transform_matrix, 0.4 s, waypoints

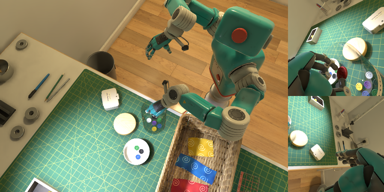R 334 -22 328, 0 0 -100, 100 0 0, 63, tips 10 -8 81, 14 69 82, 3 70 83, -8 70 80, -19 69 68. L 391 108 150, 2 -14 -99, -98 -17 0, 9, tips 11 -18 72, 12 -44 73, 4 -29 45, -7 -27 39, -15 -27 36. Camera 476 458 1060, -6 -42 -91, -97 25 -5
right matrix: -0.001 1.000 -0.002 0.334 1.000 0.001 -0.002 -0.022 -0.002 -0.002 -1.000 0.328; gripper: 0.063; thumb: 0.010 -0.008 0.081; index: 0.014 0.069 0.082; middle: 0.003 0.070 0.083; ring: -0.008 0.070 0.080; little: -0.019 0.069 0.068
left matrix: 0.172 -0.985 0.021 0.391 -0.975 -0.173 -0.140 0.108 0.142 0.003 -0.990 0.150; gripper: 0.009; thumb: 0.011 -0.018 0.072; index: 0.012 -0.044 0.073; middle: 0.004 -0.029 0.045; ring: -0.007 -0.027 0.039; little: -0.015 -0.027 0.036

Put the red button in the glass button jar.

right matrix: -0.001 1.000 -0.001 0.334 1.000 0.001 -0.002 -0.023 -0.002 -0.001 -1.000 0.328
left matrix: 0.181 -0.983 0.021 0.393 -0.973 -0.182 -0.141 0.108 0.142 0.005 -0.990 0.149; gripper: 0.000; thumb: 0.012 -0.021 0.071; index: 0.012 -0.041 0.072; middle: 0.004 -0.029 0.044; little: -0.014 -0.027 0.036
